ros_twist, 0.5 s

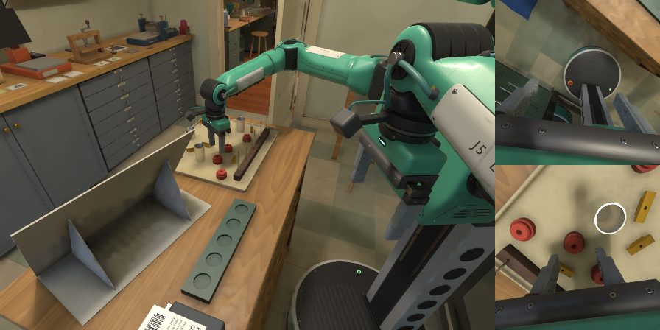R 593 -346 73, -1 1 -100, 58 -81 -1, 52. L 332 208 330, 0 0 -100, 0 -100 0, 110. Base. Camera 556 487 614, -8 -80 -60, -100 7 3

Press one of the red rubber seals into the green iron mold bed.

right_twist: {linear: {x: 0.002, y: 0.004, z: 0.000}, angular: {x: 0.00, y: 0.00, z: 0.00}}
right_gripper: {position: 0.052}
left_twist: {linear: {x: 0.000, y: 0.000, z: 0.000}, angular: {x: 0.00, y: 0.00, z: 0.00}}
left_gripper: {position: 0.110}
cmd_vel: {linear: {x: 0.000, y: 0.000}, angular: {z: 0.000}}
